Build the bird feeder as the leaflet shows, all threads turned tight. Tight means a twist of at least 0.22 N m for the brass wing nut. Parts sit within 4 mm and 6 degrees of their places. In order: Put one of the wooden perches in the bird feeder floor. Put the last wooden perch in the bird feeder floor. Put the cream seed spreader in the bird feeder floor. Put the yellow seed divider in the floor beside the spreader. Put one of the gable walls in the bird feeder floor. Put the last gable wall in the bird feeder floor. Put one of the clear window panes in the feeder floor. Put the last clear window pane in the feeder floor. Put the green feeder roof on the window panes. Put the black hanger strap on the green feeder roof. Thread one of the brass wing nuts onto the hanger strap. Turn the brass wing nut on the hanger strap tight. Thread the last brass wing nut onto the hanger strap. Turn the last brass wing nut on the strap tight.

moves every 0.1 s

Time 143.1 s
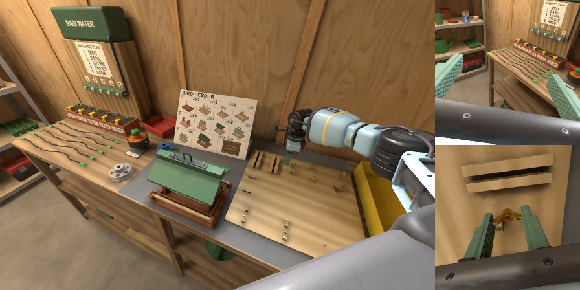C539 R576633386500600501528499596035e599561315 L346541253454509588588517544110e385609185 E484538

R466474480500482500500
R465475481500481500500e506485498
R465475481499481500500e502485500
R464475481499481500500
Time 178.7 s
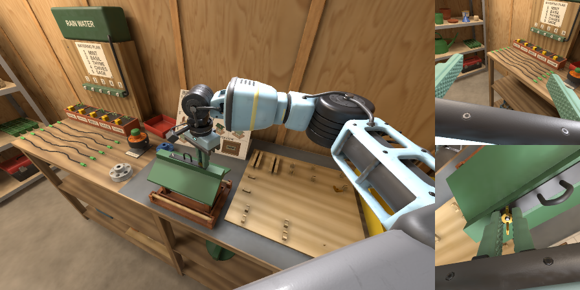C539 R488600347501600499436501576014e562545325 L346541253454509588588517544110e385609185 E484538

R500500500500552500500
R500500500500553500500
R500500500500553500500
R500500500500553500500
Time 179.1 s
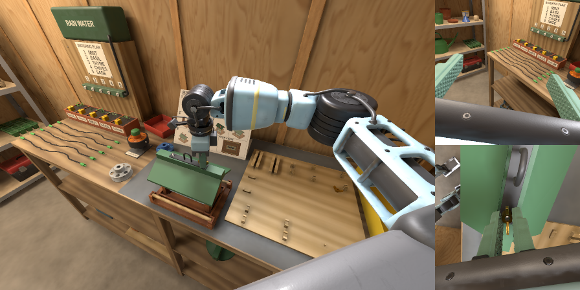C539 R488600347501600499499501600014e562543325 L346541253454509588588517544110e385609184 E484538

R500500500500552500500
R500500500500552500500
R500500500500553500500
R500500500500553500500
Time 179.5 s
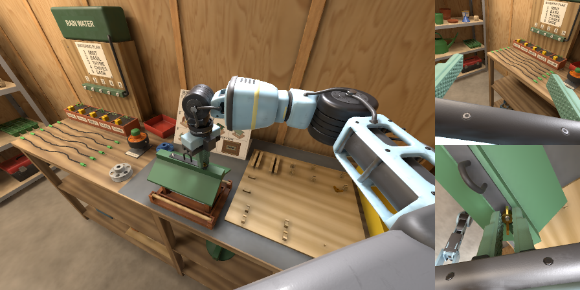C539 R488600347500600500577500564014e562543325 L346541253454509588588517544110e385609184 E484538

R500500500500552500500e499495499
R500500500500553500500
R500500500500553500500
R500500500500553500500
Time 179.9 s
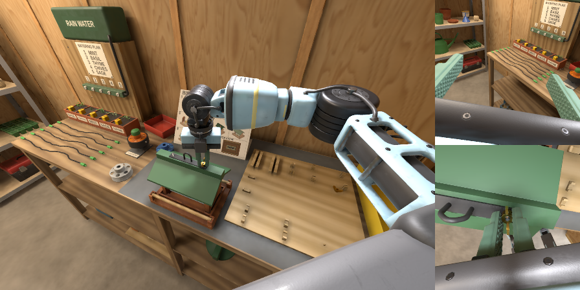C539 R488600347500600500600500491014e562542325 L346541253454509588588517544110e385609185 E484538

R500500500500553500500
R500500500500550500500
R500500500500538500500
R500500500500526500500
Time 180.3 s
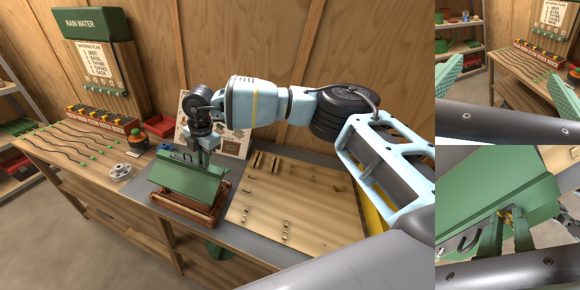C539 R488600347500600500570500429014e562541325 L346541253454509588588517544110e385609185 E484538

R500500500500520500500
R500500500500518500500
R500500500500518500500e499496500
R500500500500493500500
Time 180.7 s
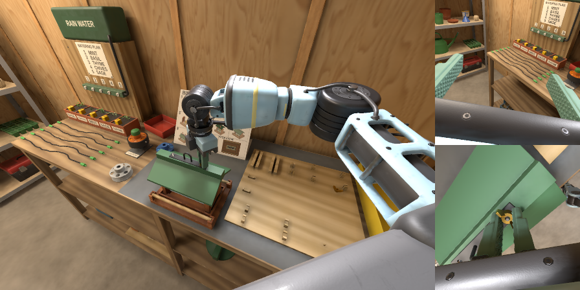C539 R488600347501600500548500412014e562540325 L346541253454509588588517544110e385609185 E484538

hold
hold
hold
hold
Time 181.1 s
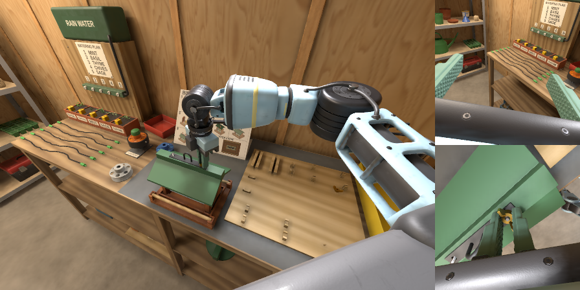C539 R488600347501600500559500419014e562540325 L346541253454509588588517544110e385609185 E484538

R500500500500512500500
R500500500500522500500
R500500500500516500500
R500500500500506500500
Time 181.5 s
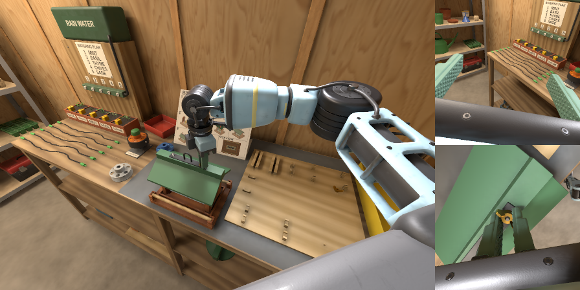C539 R488600347501600500542500409014e562540325 L346541253454509588588517544110e385609185 E484538

hold
hold
R500500500500509500500
R500500500500515500500
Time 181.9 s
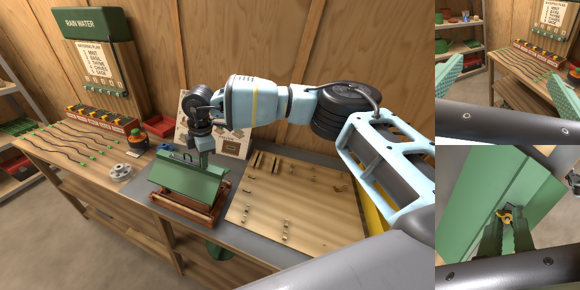C539 R488600347501600500535500406014e562540325 L346541253454509588588517544110e385609185 E484538

R500500500500512500500
hold
hold
R500500500500509500500
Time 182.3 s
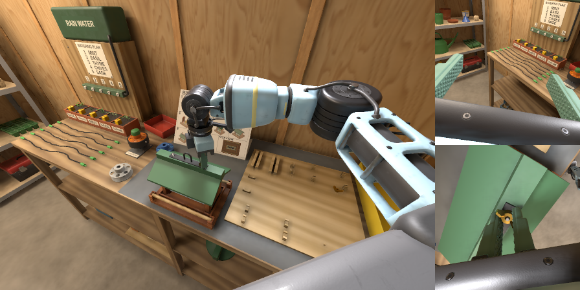C539 R488600347501600500528500404014e562540325 L346541253454509588588517544110e385609185 E484538

R500500500500516500500
R500500500500512500500
hold
hold
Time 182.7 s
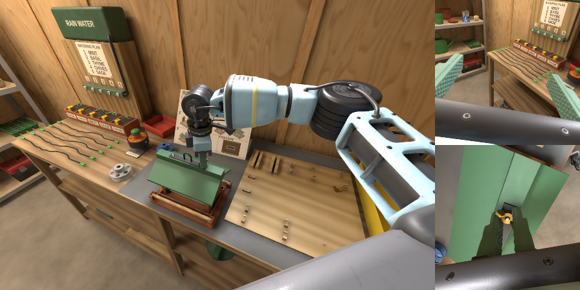C539 R488600347501600500516500401014e562540325 L346541253454509588588517544110e385609185 E484538

R500500500500502500530
hold
hold
hold
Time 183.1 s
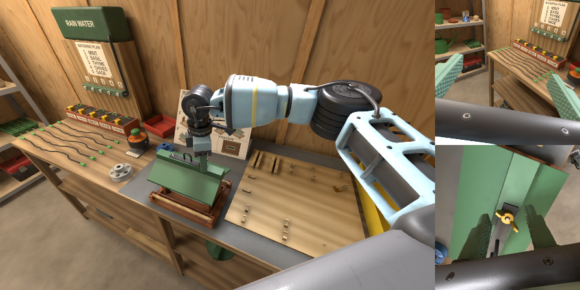C539 R488600347501600500514500401044e562540325 L346541253454509588588517544110e385609185 E484538

hold
hold
R500489500
R502478500
R510474500500495501500
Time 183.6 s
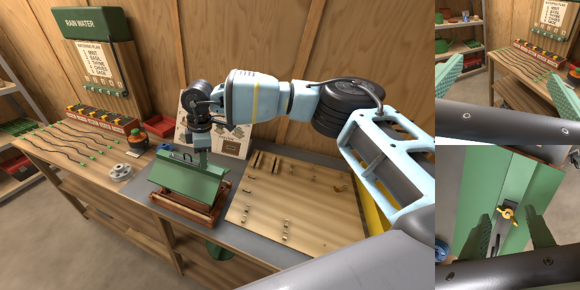C539 R488597347501600500514500401044e562537324 L346541253454509588588517544110e385609184 E484538

R520478499500489500500
R529488500500485500500
R533498500500483500500
R535504500500481500500
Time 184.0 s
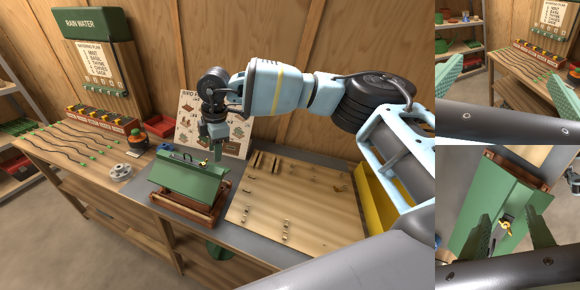C539 R500590347500600500534500406044e573535323 L346541253454509588588517544110e385609185 E484538

R535504500500481500500
R535504500500481500500
R535504500500481499500
R535505500500482499500
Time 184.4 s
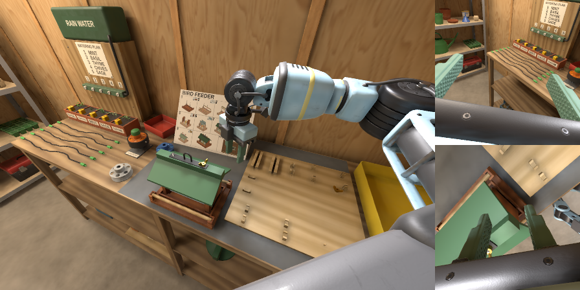C539 R515592347500600500560500420044e588538320 L346541253454509588588517544110e385609185 E484538

R535506500500482500500
R535507501500481500500
R536508501500481499500
R536509501500481499500
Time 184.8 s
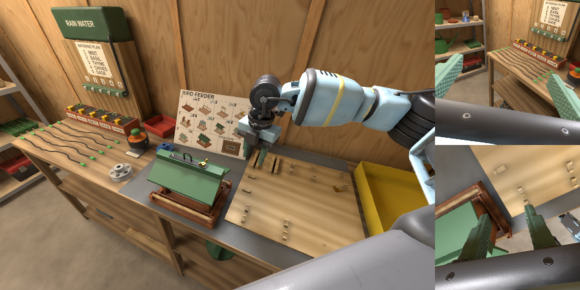C539 R529594347500600500578500437044e601541315 L346541253454509588588517544110e385609185 E484538

R535509501500481500500
R535509501500481500500
R536510501500481500497
R536511502500481500500e523503482
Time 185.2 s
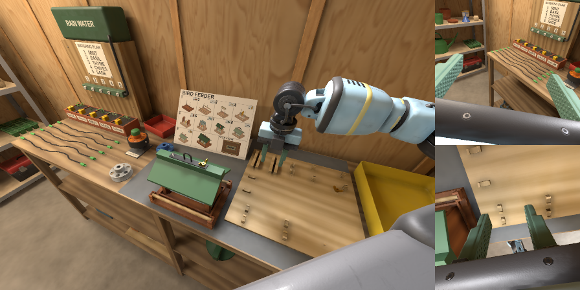C539 R546599347500600500594500465041e612544308 L346541253454509588588517544110e385609185 E484538

R536511502500481499500
R536511502500481499500
R537512502500481500500
R537513503501481500500
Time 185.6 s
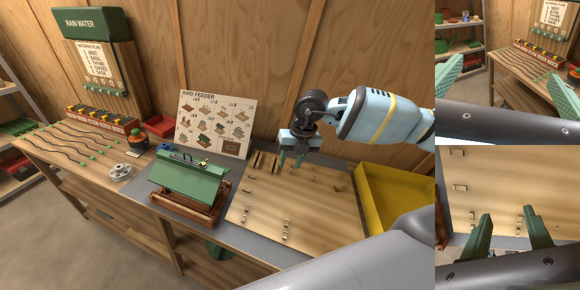C539 R562604348500600500600500493041e622546300 L346541253454509588588517544110e385609185 E484538

R537513503501481500496
R537514503500482500500
R538515503500482499500
R538516503500481499500
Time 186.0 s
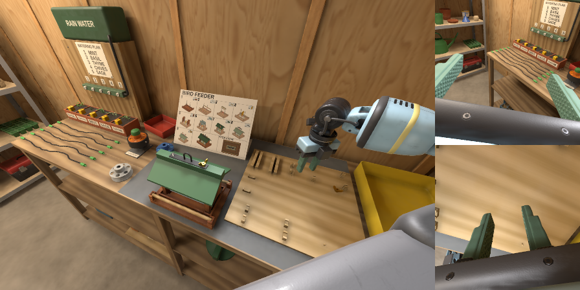C539 R578610350500600500598500521037e629549291 L346541253454509588588517544110e385609185 E484538

R538517504500481500497
R538517505500481500500
R538518505500481500496
R538519505501481499500
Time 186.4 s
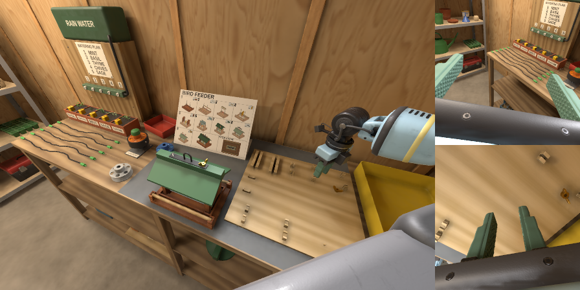C539 R595618352499600500588501548030e633551286 L346541253454509588588517544110e385609185 E484538

R538519505501481499497
R538519505500480500500
R538519505500481500497
R536518505500482500500
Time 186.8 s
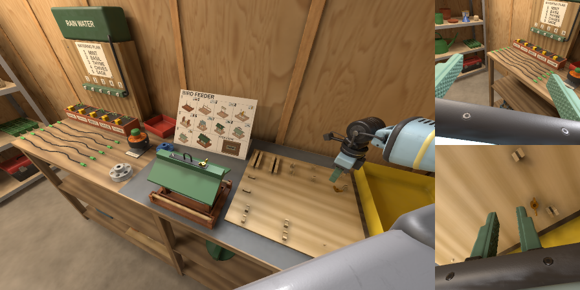C539 R612626354500600500570500571024e634553283 L346541253454509588588517544110e385609185 E484538

R533516504500484500500
R526512503501487499500
R517509502501491499500
R508504501500495500500
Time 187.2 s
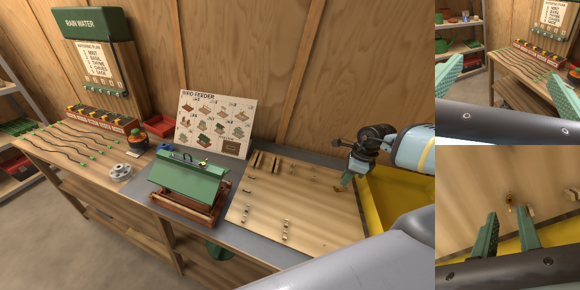C539 R623632355500600500555500583024e634554283 L346541253454509588588517544110e385609185 E484538

hold
R500500500
hold
R500502500
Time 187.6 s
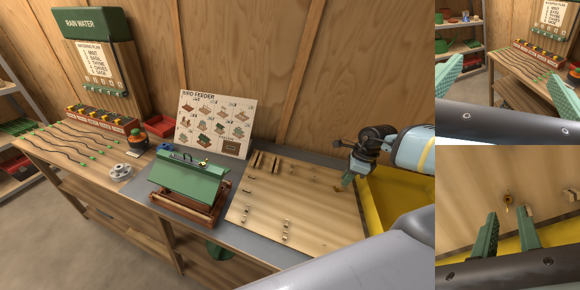C539 R624632356500600500554500584024e634554283 L346541253454509588588517544110e385609185 E484538

R500510501500498500500
R499519501501497500500e497500505
R499524501501497500500
R499524502
